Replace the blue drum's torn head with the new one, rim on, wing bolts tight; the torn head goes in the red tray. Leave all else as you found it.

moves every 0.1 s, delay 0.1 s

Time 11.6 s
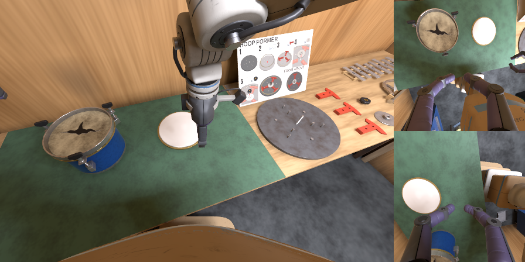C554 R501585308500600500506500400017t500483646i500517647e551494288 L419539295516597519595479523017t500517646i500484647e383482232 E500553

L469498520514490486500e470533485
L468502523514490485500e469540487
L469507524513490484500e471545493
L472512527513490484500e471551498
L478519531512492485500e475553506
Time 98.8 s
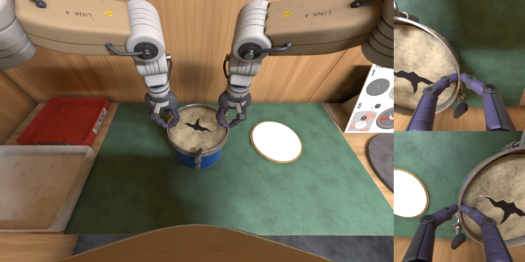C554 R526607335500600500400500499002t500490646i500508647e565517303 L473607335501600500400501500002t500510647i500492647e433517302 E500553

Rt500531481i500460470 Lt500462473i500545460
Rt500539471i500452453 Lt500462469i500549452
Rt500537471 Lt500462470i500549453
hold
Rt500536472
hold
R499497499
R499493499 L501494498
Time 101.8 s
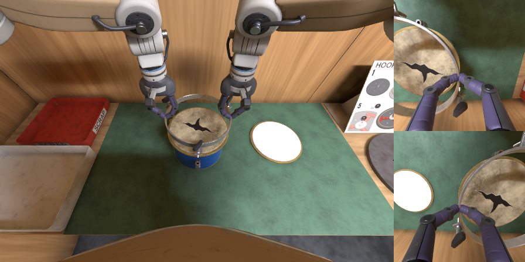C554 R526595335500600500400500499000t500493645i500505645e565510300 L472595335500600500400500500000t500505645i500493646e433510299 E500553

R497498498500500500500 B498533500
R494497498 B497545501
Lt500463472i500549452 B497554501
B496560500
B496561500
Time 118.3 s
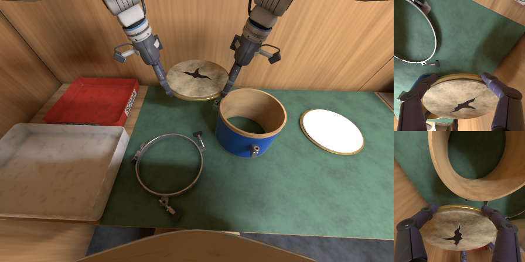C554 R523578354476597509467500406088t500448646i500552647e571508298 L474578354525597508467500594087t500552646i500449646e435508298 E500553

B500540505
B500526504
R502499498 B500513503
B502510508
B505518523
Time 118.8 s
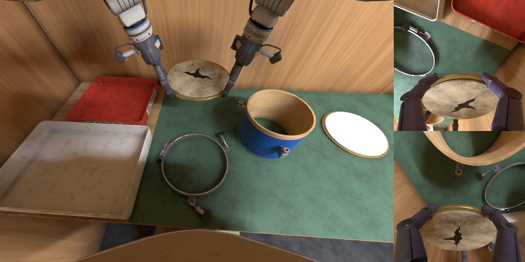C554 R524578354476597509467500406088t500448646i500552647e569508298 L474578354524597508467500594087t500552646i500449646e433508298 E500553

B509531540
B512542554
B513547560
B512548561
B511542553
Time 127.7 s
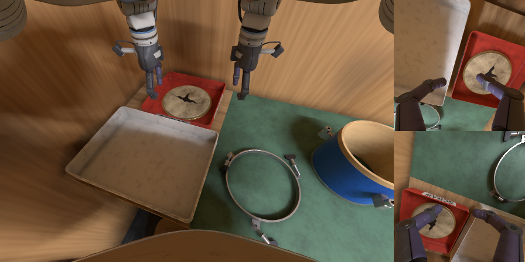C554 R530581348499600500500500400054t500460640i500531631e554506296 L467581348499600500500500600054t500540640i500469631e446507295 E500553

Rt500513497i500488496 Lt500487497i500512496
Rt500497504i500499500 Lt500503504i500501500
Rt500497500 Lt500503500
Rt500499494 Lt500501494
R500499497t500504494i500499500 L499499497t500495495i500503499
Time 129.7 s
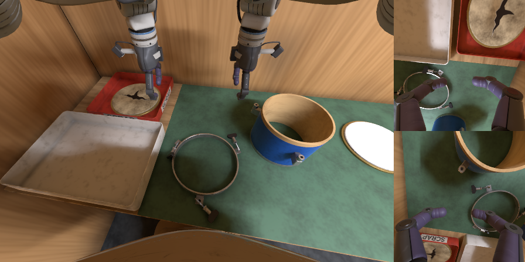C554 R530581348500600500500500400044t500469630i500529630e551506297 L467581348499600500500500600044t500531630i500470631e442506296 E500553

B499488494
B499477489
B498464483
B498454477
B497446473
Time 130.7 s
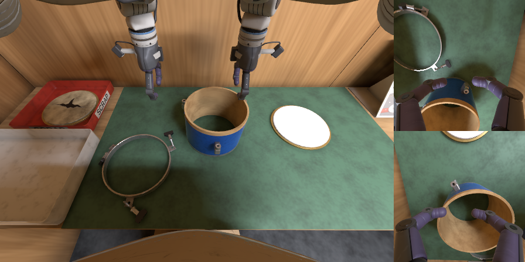C554 R530581348500600500500500400044t500469630i500529630e549506296 L467581348499600500500500600044t500531630i500470631e440506294 E500553

B497457479
B498469484
B499483491
B501491494
B505487487
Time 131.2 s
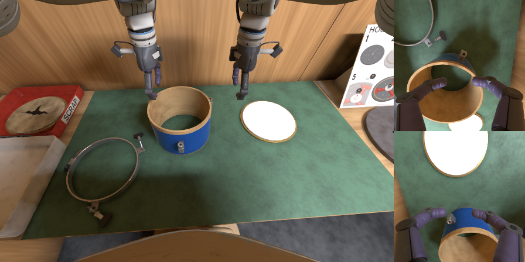C554 R529581348500600500500500400044t500469630i500529630e552506296 L466581348499600500500500600044t500531630i500470631e442506295 E500553

B509474474
B512461462
B514452453
B516446447
B516447447
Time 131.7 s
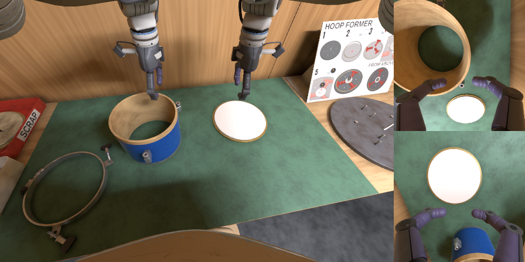C554 R531581348500600500500500400044t500469630i500529630e550506296 L468581348499600500500500600044t500531630i500470631e441506293 E500553

B515452453
B512462463
B507475476
L496499497
hold
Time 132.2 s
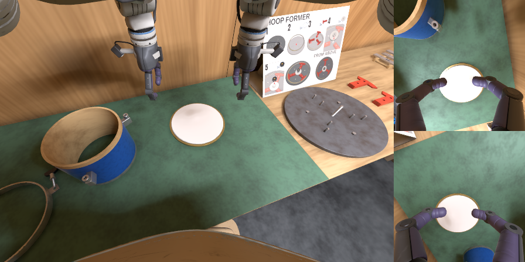C554 R529581348500600500500500400044t500469630i500529630e551506295 L466581347499600500500500600044t500531630i500470631e442506294 E500553

hold
hold
hold
hold
hold
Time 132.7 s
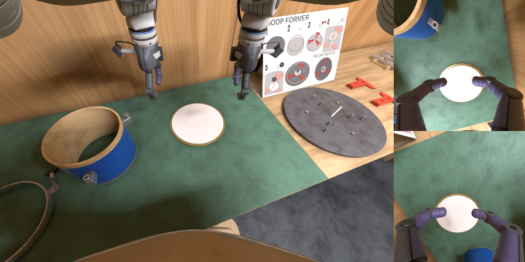C554 R530581348500600500500500400044t500469630i500529630e554506296 L467581348499600500500500600044t500531630i500470631e445506295 E500553

hold
hold
hold
R501510498 L500510499
R501522498500501500500 L500522500500501500500
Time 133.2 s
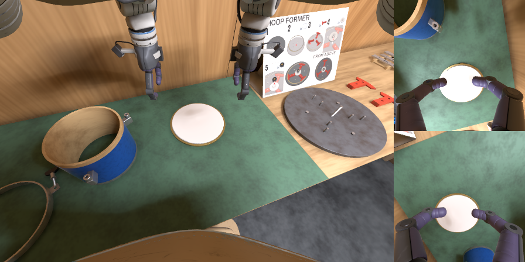C554 R530581348500600500500500400044t500469630i500529630e554506296 L467582348499600500500500600044t500531630i500470631e445506295 E500553

R502534498500502500500 L500534502500502500500
R502541499 L500541503
R502541499500501500500 L500541502500501499500
R501539498 L500539501
R500536498501501500500 L501536500501501500500
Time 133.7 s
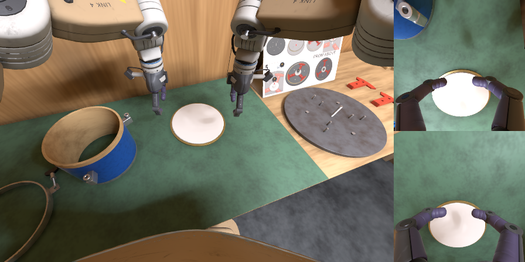C554 R531601348500600499498499400044t500469630i500529630e558515300 L467602350500600499502501600044t500531630i500470631e443517300 E500553

R499533498 L502533499501501500500
R499525498 L501525498
R499519498 L500519498
R500510498 L500510498
R500504498 L500503498e504511500
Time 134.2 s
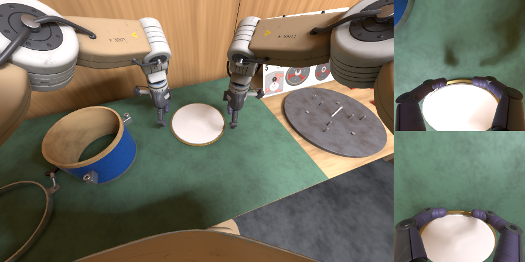C554 R530616348500600500497500400044t500469630i500529630e558526303 L468616350500600500503501600044t500531630i500470631e444527302 E500553

hold
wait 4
R501498498
L500498498
R501498498
hold
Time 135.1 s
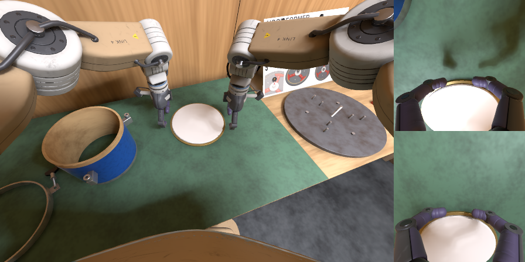C554 R531617348500600500497500400044t500469630i500529630e558526303 L468617350500600500503500600044t500531630i500470631e444529302 E500553

hold
hold
R498509499500500501500 L501509497
R496518499 L502518496
R494516498 L504516496
R492508498500500501500 L507508497500500499500
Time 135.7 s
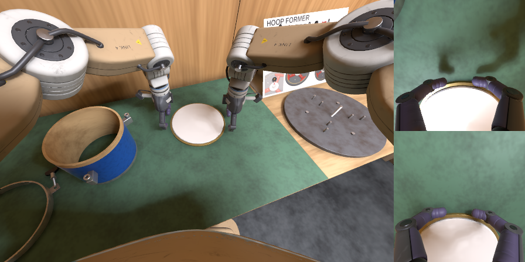C554 R530621348500600500497500400044t500469630i500529630e557529304 L469621350500600500503500600044t500531630i500470631e445532302 E500553

R492502498500500504500e498511502 L508502497500500496500
R494500498500500509500 L506500497500500491500
R496500498500500514500i500501501 L503500497500500486500
R497499498501500517500 L502500497500500482500
R496499498501500518500t500500501 L503499497499501482500i500499501
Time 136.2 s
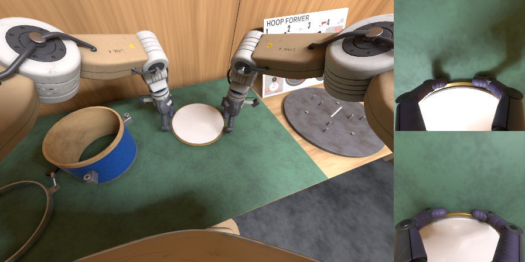C554 R527623349488599500497500400044t500469629i500529630e563533305 L471623350512599500502500600044t500531630i500471630e438533304 E500553

R496499498500500517500 L503499497499501484500
R496499498500499511500i500501502 L504499497500501489500
Ri500501502 L504499497500501494500t500499501
R495499497500500502500i500501502
Rt500500501 Li500498502
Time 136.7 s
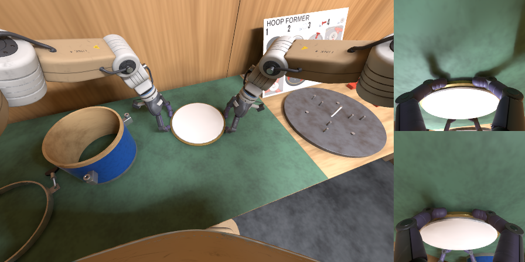C554 R527623349467594501497499400044t500470629i500530630e579535304 L472623350534594499502500600044t500531630i500471630e422536304 E500553

hold
Rt500500501
R495498498t500507501i500495501 L505498497t500492500i500505501
R495492498t500503500i500499500 L505492497t500495500i500503500
R495484498i500497499 L505484497t500498499i500502499
R494473498 L505474497t500500499i500503499
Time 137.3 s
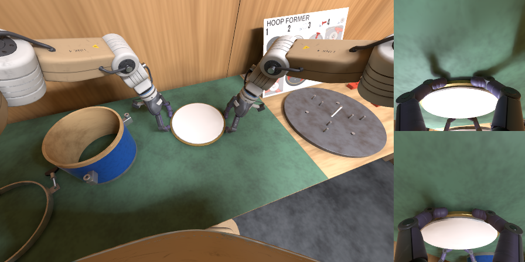C554 R527622348466594500496499400042t500472631i500530631e580535304 L471622350534594499502500600041t500528630i500470631e422535304 E500553

R495464497 L505465497
R495457497 L505457497
R495452497500499501500 L505452496
R495450494 L505451493
R495452489 L505453488
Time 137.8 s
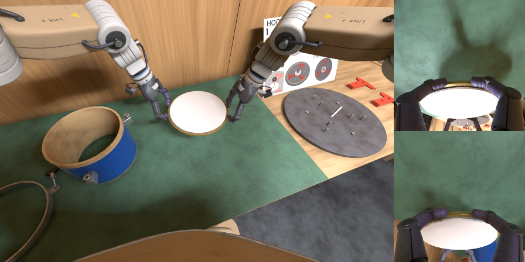C554 R527604348466594501496500400042t500471630i500530630e582524302 L472604350534594499502500600041t500528629i500471630e420524302 E500553

R495459480 L505459479
R494465472 L504465472
R494473473 L504474473
R495482479e506489494 L505482479
R495489488 L505489487
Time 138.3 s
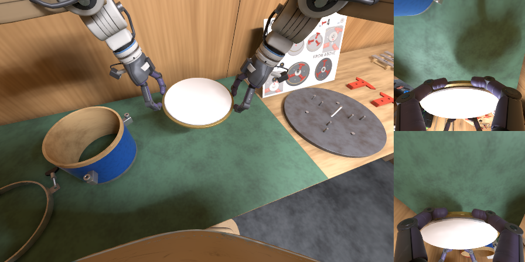C554 R527584339466594501496500400042t500471630i500529630e588513298 L472584340534594500502499600041t500529629i500471630e412513298 E500553

R495494493 L505494493
hold
hold
hold
B499503504
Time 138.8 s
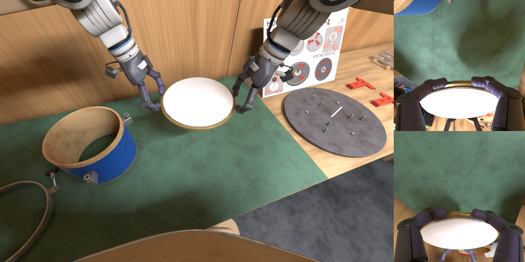C554 R527582336466594501496499400042t500471630i500530630e590511296 L472582337534594499502500600041t500529629i500471630e411511297 E500553

B497513514
B493527528
B489540542
R489496497 B486548552
B484554558
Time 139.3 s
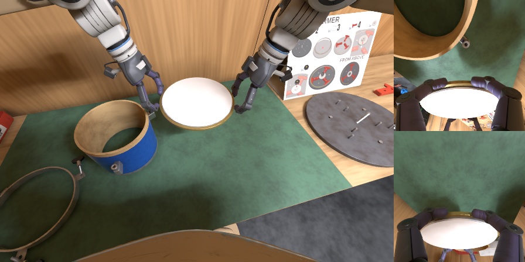C554 R526582336466594501496499400042t500471630i500530630e593511295 L471582337534594499502500600041t500529629i500471630e413511298 E500553

B483557561
B484553556
B486546549
B490536539
B494523525
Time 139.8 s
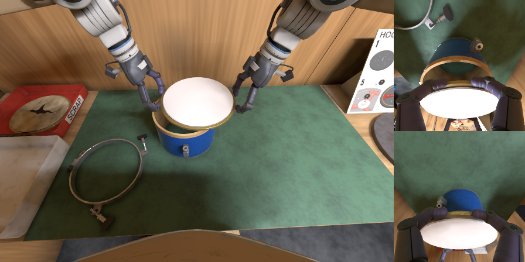C554 R527582336466594501496499400042t500471630i500530630e594511296 L472582337534594499502500600041t500529629i500471630e415511299 E500553

hold
hold
hold
hold
hold
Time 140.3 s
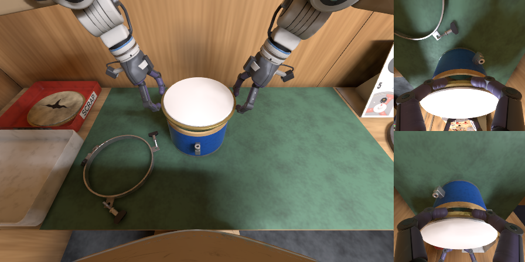C554 R527582336466594500496499400042t500471630i500530630e590511296 L472582337534594499502500600041t500529629i500471630e411511297 E500553

hold
hold
R496504498 L506503498
R495509498 L505508498
R495511499500499501500 L505510499500501500500
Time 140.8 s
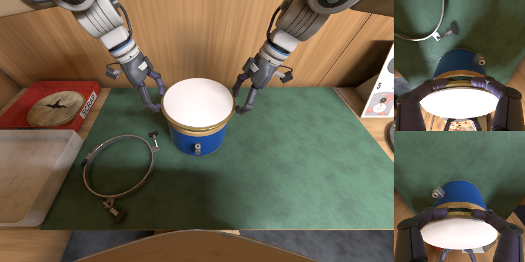C554 R527584336466594500496499400042t500471630i500530630e590511297 L472583337534594499503500600041t500529629i500471630e411512297 E500553

R495509499 L505508499
L505504498500500500500
R495500498
hold
hold
R494500498 L504502498
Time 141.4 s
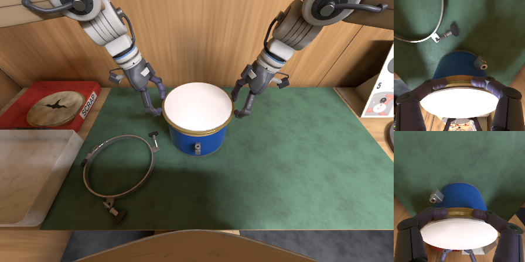C554 R527587336465594500496499400042t500471630i500529630e591514298 L472587337533594498502501600041t500529629i500471630e411514298 E500553

R494502498 L504505498
R494504498 L504506498500501499500
R495505498 L505506498
R495505498 L505506498
R495505498 L505505498
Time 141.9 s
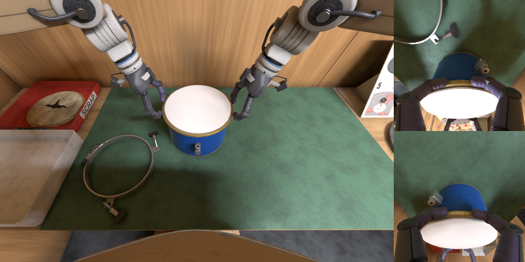C554 R527590336466594500496499400042t500471630i500529630e591515298 L471590337534594498502501600041t500529629i500471630e410516298 E500553

L505503498
R495500498
hold
hold
R500499498 L500500498
R504497498500499500500t500500501i500499500 L495498498t500500501i500501500
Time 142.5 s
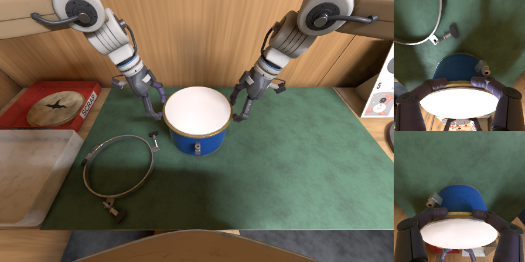C554 R527591336465594500496499400042t500471629i500529630e591517298 L471591337534594498503501600041t500529629i500471630e410517299 E500553

R506490498500500499500t500498501i500501501 L493490499t500502501i500499501
R505481499500500497500 L495481499501500502500
R501480499500499492500 L499481497501499508500
R498485499500498486500i500501500 L502485496500498514500i500499500
R496488500500497482500e448475499 L503487496500498518500e547476497
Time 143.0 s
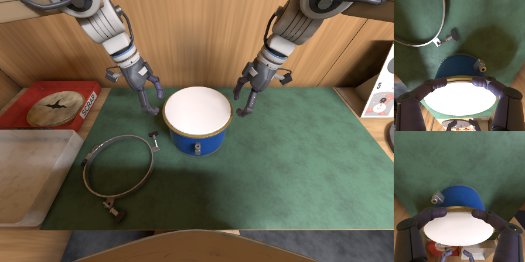C554 R528585336473596500498499400043t500470630i500529631e588512297 L470585337527596499502500600043t500530630i500471631e411513298 E500553

R496488500500497482500e443475495 L504488496501499518500e551476494
R497489500501498485500e452483494 L503490496501499515500e544483493
R498492499501499489500e464491494 L502492497501499511500e533490494
R499496499500499494500e477495496 L501495498501499506500e521494496
R499497499500500497500 Le511497497
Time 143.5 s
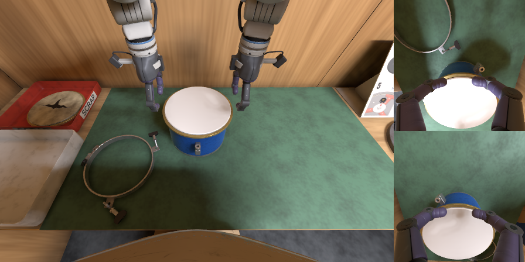C554 R528581337498600500502500400044t500470630i500530631e565501295 L470581336502600500500500600044t500530630i500470631e432502295 E500553

L500499499500500501500
hold
hold
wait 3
R499500498
hold
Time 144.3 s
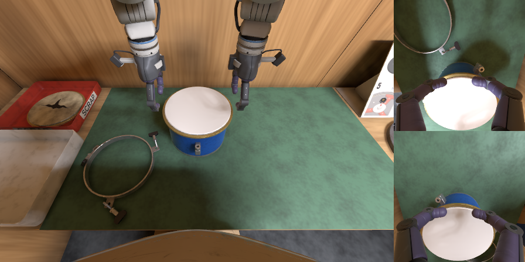C554 R527580337500600500501500400044t500470630i500530631e562500294 L470581336500600500500500600044t500530630i500470631e435501294 E500553

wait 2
Lt500502502i500498502
Lt500510510i500489510
Lt500526516i500473516
Lt500535513i500468513
Lt500529505i500473506
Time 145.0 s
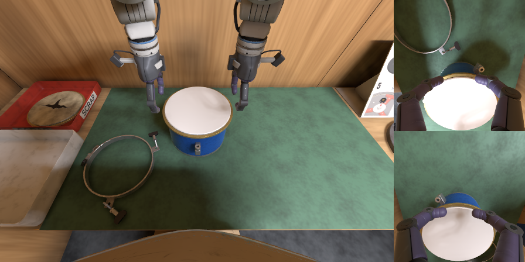C554 R527581337500600500501500400044t500470630i500530631e562501294 L470581336500600500500500600070t500543641i500457642e435501294 E500553

Lt500518499i500482500
hold
hold
Lt500501500
Rt500498502i500502502
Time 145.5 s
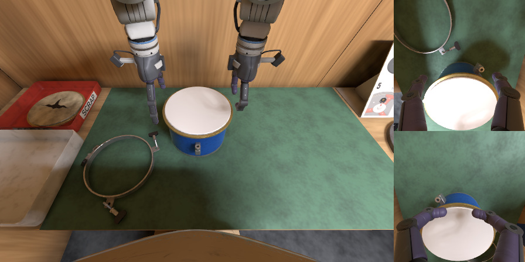C554 R527581337500600500501500400044t500470630i500530631e562501294 L470581336500600500500500600126t500574646i500426647e435501294 E500553

Rt500490509i500511510
Rt500475516i500527516
Rt500466513i500532513
Rt500471505i500526506
Rt500481499i500518500
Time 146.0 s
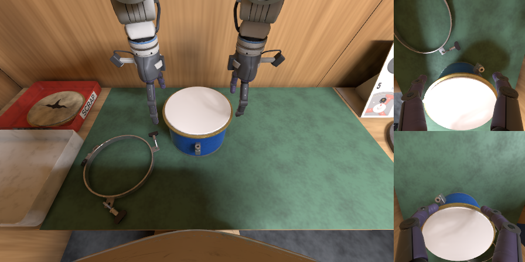C554 R527581337500600500501500400096t500444647i500556646e562501294 L470581336500600500500500600126t500575646i500426647e435501294 E500553

hold
hold
hold
R500499499500520500500t500513500i500487500 L499499499500479500500t500488500i500512500e502499499
R499498497500538500500e498503501 L499499497500460500500
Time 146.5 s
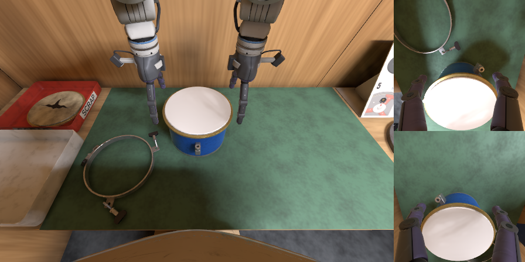C554 R527581337500600500501500400126t500425646i500574646e562501294 L470581336500600500500500600126t500575646i500426647e435501294 E500553

R492498488500534500500t500511500i500489500 L497498488501464500500t500489499i500511499e491497499
R484497478501523500500t500507500i500489500e498494496 L493498477500475500500t500493500i500510500e481491495
R477496470500518500500t500506500i500488500e496492495 L490497469500481500500t500494500i500511500e476489493
R474496465500517500500t500505500i500489500e493492494 L490497466500483500500t500495500i500512500e475494495
R472496463500517500500t500506500i500489500e490494495 L489497462500482500500t500494500i500511500e474492493
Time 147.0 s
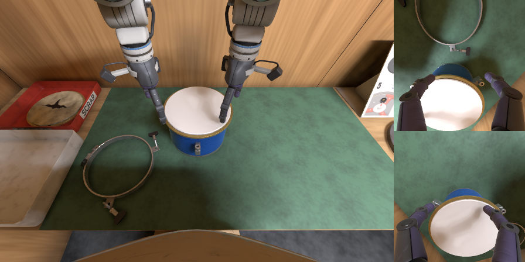C554 R521580330500600500451500413094t500443646i500554647e562498293 L468580328500600501447499585097t500558646i500445647e427497292 E500553

R473496465499516500500t500507500i500488500e489497496 L488497459499482500500t500493500i500512500e475491490
R476496468499517501500t500508500i500488500e488496495 L488496456499482500500t500492500i500512500e475493490
R481497473499519501500t500508500i500488500e490497496 L488496456499482500500t500492500i500512500e476496491
R490498484500530500500t500508500i500488500e494500499 L489497459499482500500t500492500i500512500e479498492
R497499494500539500500t500508500i500488500e497501500 L491498464499483500500t500492500i500512500e483499494
